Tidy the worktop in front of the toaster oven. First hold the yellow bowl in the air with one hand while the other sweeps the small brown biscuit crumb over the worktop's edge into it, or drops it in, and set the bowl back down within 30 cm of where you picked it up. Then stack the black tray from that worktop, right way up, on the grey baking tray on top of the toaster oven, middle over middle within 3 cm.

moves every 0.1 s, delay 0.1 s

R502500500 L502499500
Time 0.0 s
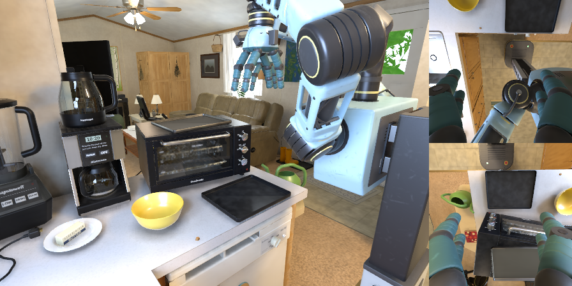C517 R543516487500600500420500440112t519434631i519566631m481566631r481434631e615488487 L526510407500600500580500560112t519566631i519434631m481434631r481566631e543493343

R502497500 L502497500
R502491500e499492500 L502491500e500491500
R502482499e500482500 L502482500e500482500
R502472499e499474499 L502473499e500474500
R502465500e497472498 L502466499e500470502
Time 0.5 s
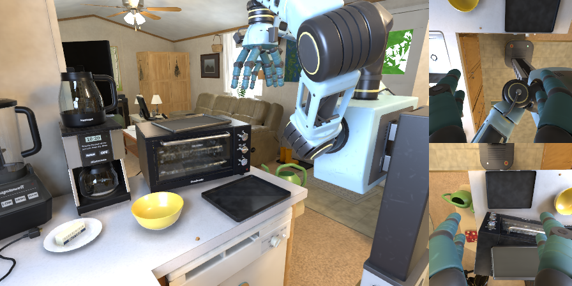C517 R543514487500600500420500440112t519434631i519566631m481566631r481434631e615486486 L526508407501600500580500560112t519566631i519434631m481434631r481566631e543491344

R502465500e497472498 L502465499e500469502
R502468500e498472499 L502467500e500470501
R502471500e500471500 L502470500e499471500
R502472500e500471500 L502472500e499471500
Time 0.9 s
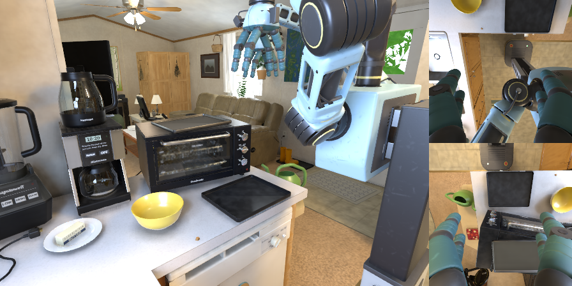C517 R543502487500600500420500440112t519434631i519566631m481566631r481434631e614475486 L526496407501600500580500560112t519566631i519434631m481434631r481566631e543479344

R502476500e502470502 L502476500e499473498
R502483500e502477502 L502483500e499480498
hold
hold
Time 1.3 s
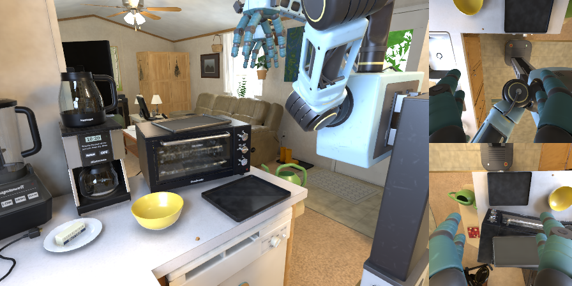C517 R543496487500600500420500440112t519434631i519566631m481566631r481434631e614468486 L526489407501600500580500560112t519566631i519434631m481434631r481566631e543473344

hold
hold
R502499499t500508500i500492500m500492500r500508500 L490514498502497499500t500492500i500508500m500508500r500492500e481514493
Rt500512500i500488500m500488500r500512500 L478529497505493498500t500488500i500512500m500512500r500488500e471525486
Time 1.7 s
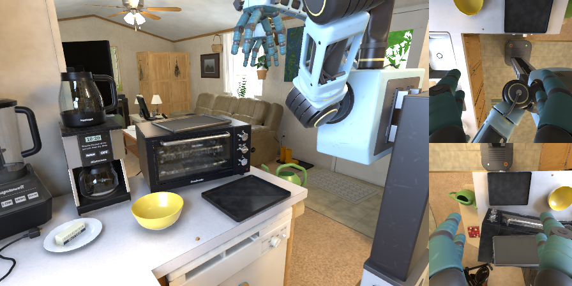C517 R543495487500600500420500440112t519434631i519566631m481566631r481434631e615467487 L526489407501600500580500560112t519566631i519434631m481434631r481566631e542472343

Rt500511500i500489500m500489500r500511500 L465543496507490496500t500489500i500512500m500512500r500488500e467535481
Rt500511499i500490499m500490499r500510499 L458551496508488496500t500489500i500511500m500511500r500489500e474537481
Rt500511500i500489500m500489500r500511500 L455555497509488495500t500489500i500511500m500511500r500489500e484535482
Rt500511500i500489500m500489500r500511500 L455556497509488496500t500489500i500511500m500511500r500489500e491533483
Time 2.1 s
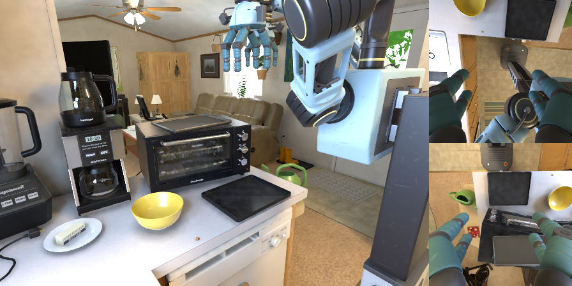C517 R542495487500600500420500440086t519450631i519552631m481552631r481448631e615466486 L515502406505600507573491568086t519551631i519448631m481448631r481552631e533484337

Rt500512500i500488500m500488500r500512500 L455556497509487496500t500489500i500511500m500511500r500489500e495529485
Rt500512500i500489500m500489500r500511500 L455557496509487496500t500489500i500511500m500511500r500489500e497525488
Rt500511500i500489500m500489500r500511500 L455557496509487496500t500489500i500511500m500511500r500489500e498521490
Rt500505500i500490500m500490500r500510500 L454558495509487496500t500495500i500511500m500511500r500489500e498516493
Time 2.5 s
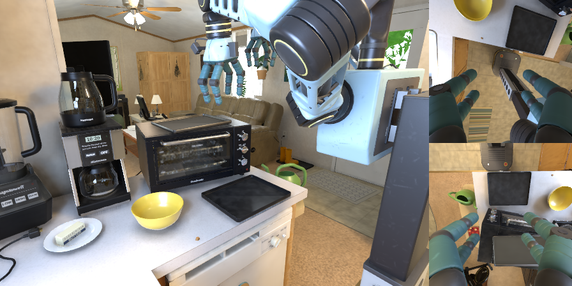C517 R543495487500600500420500440058t519464631i519539631m481539631r481461631e615466487 L500520406510598518562480576059t519537631i519461631m481461631r481539631e531492333

Rt500504500i500495500m500495500r500505500 L453558495509487497500t500495500i500505500m500505500r500495500
Rt500501500i500499500m500499500r500501500 L453558495509486497500t500499499i500501499m500501499r500499499
Rt500507499i500493499m500493499r500507499 L453557495509486497500t500493498i500508498m500508498r500492498
Rt500501500i500499500m500499500r500501500 L454557494509486496500t500499500i500501500m500501500r500499500
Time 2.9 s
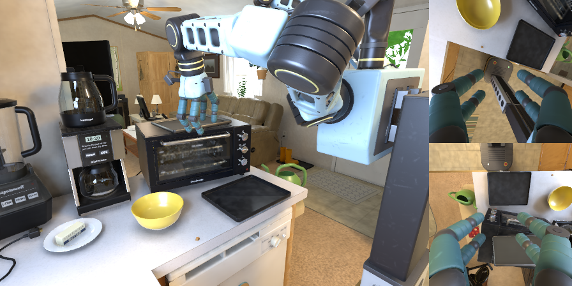C517 R542495487500600500420500440047t519469631i519532631m481532631r481468631e615466487 L485538405512595530550469581047t519531631i519468631m481468631r481532631e529496332

Rt500505499i500492498m500492498r500508498 L453557494508487496500t500495500i500508499m500508499r500492499
Rt500498500i500501500m500501500r500499500 L453558494508486496500t500502501i500499501m500499501r500501501
Ri500501500m500501500r500499500 L453558494508486497500
L453559494509486497500
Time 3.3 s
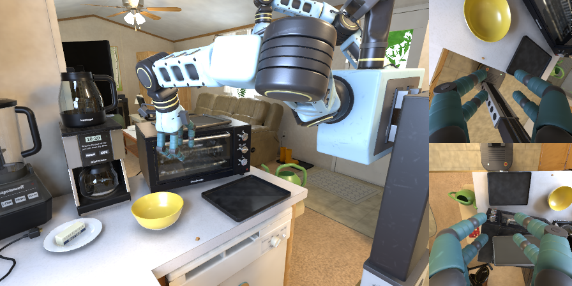C517 R543495487500600500420500440040t519472631i519528631m481528631r481472631e615466487 L470556405513591540536458583040t519528631i519472631m481472631r481528631e522500334

L453559494509486497500t500501500i500498500m500498500r500502500
L454559494508486497500
L458559496507487497500
L463559499506488497500
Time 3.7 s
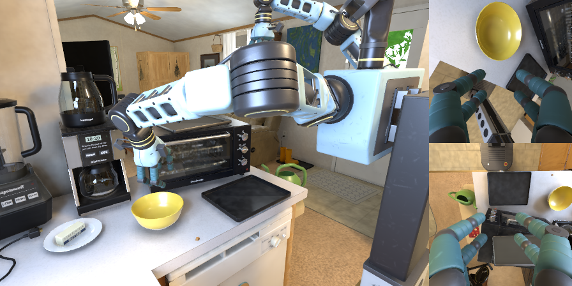C517 R543495487500600500420500440043t519470631i519530631m481530631r481470631e615466487 L456574404511585551522448583044t519530631i519470631m481470631r481530631e512508339

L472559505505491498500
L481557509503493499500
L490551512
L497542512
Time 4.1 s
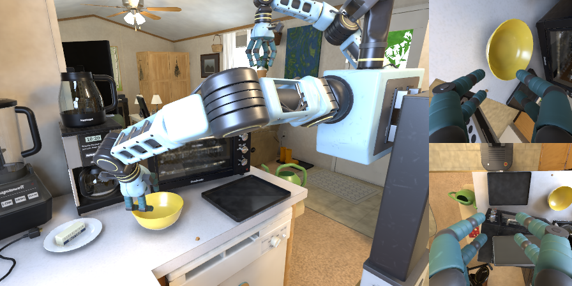C517 R542495487500600500420500440043t519470631i519530631m481530631r481470631e615466487 L447593406510582556512443581044t519530631i519470631m481470631r481530631e504516346

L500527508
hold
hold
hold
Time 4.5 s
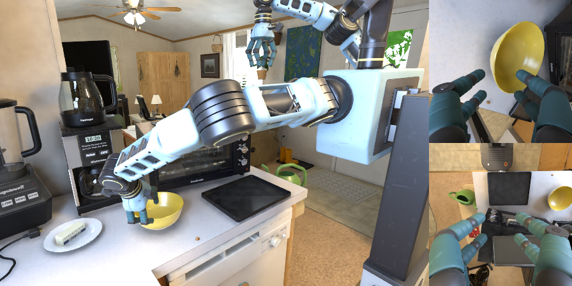C517 R543495487500600500420500440043t519470631i519530631m481530631r481470631e615466487 L446602409509582557511443581044t519530631i519470631m481470631r481530631e502518348

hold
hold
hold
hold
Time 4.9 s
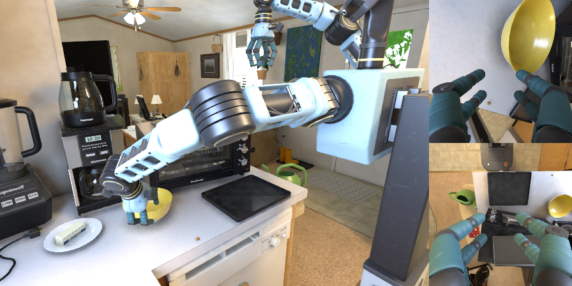C517 R543495487500600500420500440043t519470631i519530631m481530631r481470631e615466487 L446602409508582556511443581044t519530631i519470631m481470631r481530631e502518348

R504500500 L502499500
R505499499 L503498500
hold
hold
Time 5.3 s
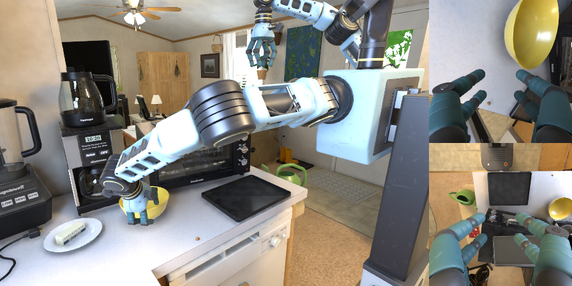C517 R543495487500600500420500440043t519470631i519530631m481530631r481470631e616466487 L446602409508582556511443581044t519530631i519470631m481470631r481530631e502518348

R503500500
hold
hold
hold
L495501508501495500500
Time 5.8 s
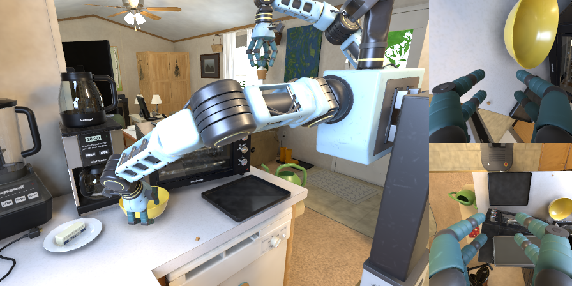C517 R543495487500600500420500440043t519470631i519530631m481530631r481470631e616466487 L446602409508582556511443581044t519530631i519470631m481470631r481530631e502518348

L488503518501489500500
L480505529501483500500
L475508535500480501500t500496500i500504500m500504500r500496500
L478516534500483501500t500493499i500511498m500511498r500489498
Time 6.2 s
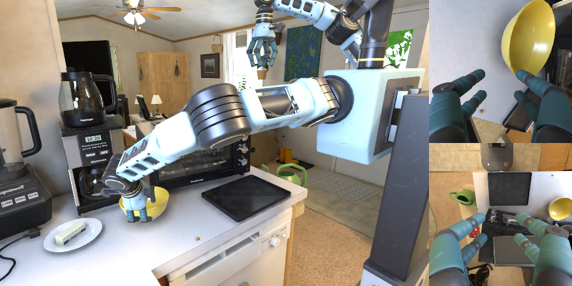C517 R543495487500600500420500440043t519470631i519530631m481530631r481470631e616466487 L442603414502582558501442582044t519530631i519470631m481470631r481530631e500519350

L484525530500487501500t500496500i500505500m500505500r500495500
L491531524t500495500i500505500m500505500r500495500
L496533518t500496501i500503501m500503501r500497501
L499531514t500495500i500504500m500504500r500496500
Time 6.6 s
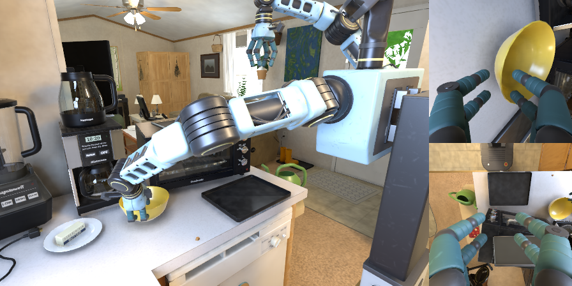C517 R543495487500600500420500440043t519470631i519530631m481530631r481470631e616466487 L436611424494582557491443581030t519524631i519477631m481477631r481523631e496525357

L500528512t500495498i500508498m500508498r500492498
L501519508t500486495i500521492m500521492r500479492
Lt500496499i500506499m500506499r500494499
Lt500493498i500510496m500510496r500489496
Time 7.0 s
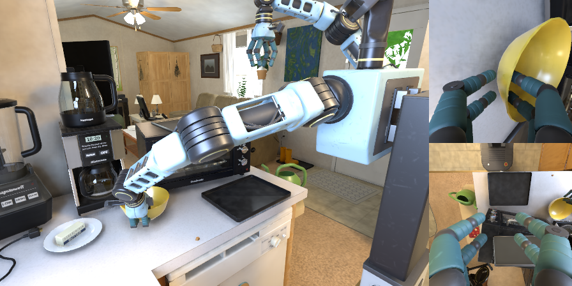C517 R543495487500600500420500440043t519470631i519530631m481530631r481470631e616466487 L435619428493582557490442581004t519512628i519491627m481492627r481511628e494531363

Lt500501503i500492504m500497504r500508503
hold
Lt500500503m500497504
L501499500t500497501m500502502
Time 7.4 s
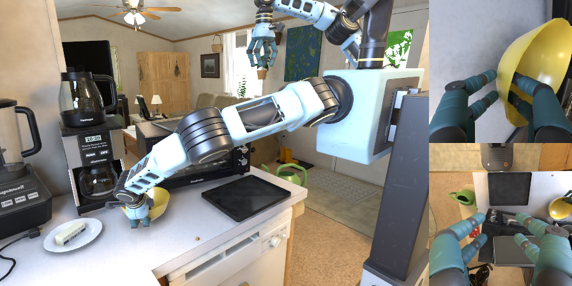C517 R543495487500600500420500440043t519470631i519530631m481530631r481470631e616466487 L435620428493582557490443581011t519513631i519486630m481489630r481516630e494531363

Lt500495500m500504501
Lt500494500m500505500
Lt500494497i500508497m500508496r500493498
Lt500485491i500524489m500523486r500477490
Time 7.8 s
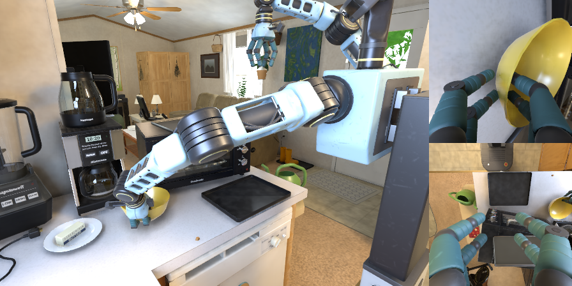C517 R543495487500600500420500440043t519470631i519530631m481530631r481470631e616466487 L435620428493582557491443581008t519509632i519485631m481492632r481517631e494531363

Lt500476484i500536477m500535473r500464478
Lt500473481i500535473m500538467r500464474
L502496500t500477485i500530478m500534473r500468478
L502486500t500475483i500533475m500536469r500465474
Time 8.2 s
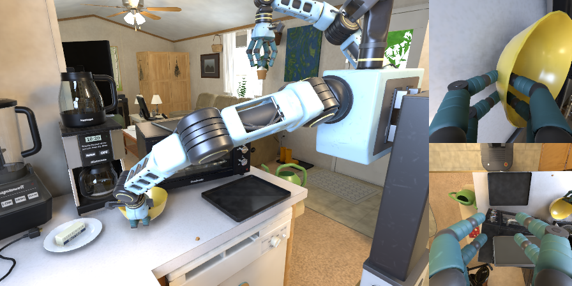C517 R543495487500600500420500440043t519470631i519530631m481530631r481470631e616466487 L435620428493582557491443581000t518506629i519493628m481496629r481510628e494531363

L502475500t500477485i500531478m500534473r500468477
L502468500t500482490i500524486m500528481r500474485
L502466500t500481489i500525485m500528480r500473483
L502473500t500478486i500528481m500532476r500469479
